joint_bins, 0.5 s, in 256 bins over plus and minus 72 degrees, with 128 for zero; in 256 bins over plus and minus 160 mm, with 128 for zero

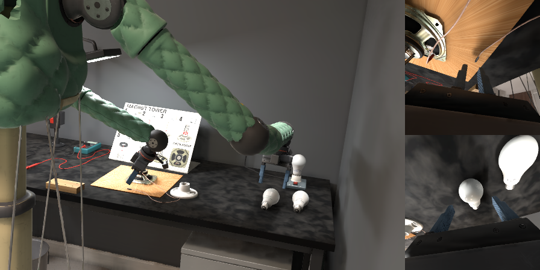R joints 16 48 -13 71 51 -98 7, 655 -715 91, -24 6 -97, -22 -97 0, 88. L joints 58 1 -108 82 58 -100 11, 547 -153 48, 4 50 -86, -99 -10 -10, 24. Torso joints 930. Base. Camera -1024 -777 659, 95 21 -23, 23 -97 8

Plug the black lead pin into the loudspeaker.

128 128 128 128 128 128 128 203 128 123 125 121 133 120 115 57 128 128 128 128
